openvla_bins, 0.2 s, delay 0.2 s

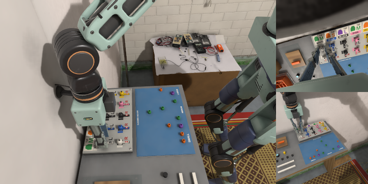R -98 126 540, 4 69 72, -2 -72 69, 24. Base. Camera 514, -4 -70 -72

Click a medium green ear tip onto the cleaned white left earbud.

156 108 142 128 128 128 37 128 128 128
